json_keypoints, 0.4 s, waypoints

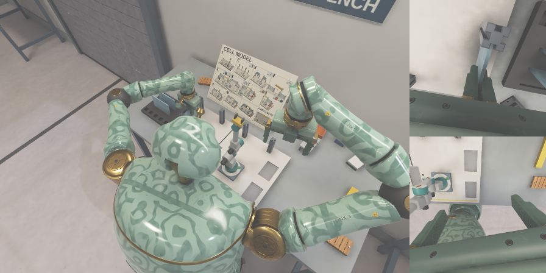R 365 -214 317, -1 0 -100, 0 -100 0, 110. L 564 253 56, 0 0 -100, 26 97 0, 3. Base. Camera -62 -183 909, 49 29 -82, 43 -90 -7
{"right": {"points": [365.3, -214.3, 437.1, 364.7, -148.9, 317.3, 364.8, -278.9, 316.9]}, "left": {"points": [564.8, 252.6, 175.8, 567.4, 264.3, 55.9, 561.5, 241.9, 55.8]}, "base": [0.0, 0.0, 0.000]}

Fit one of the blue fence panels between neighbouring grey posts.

{"right": {"points": [365.5, -214.2, 436.9, 364.8, -148.9, 317.1, 364.9, -278.9, 316.7]}, "left": {"points": [564.0, 252.7, 173.7, 568.7, 272.8, 53.8, 558.5, 233.9, 53.7]}, "base": [0.2, 0.0, 0.000]}
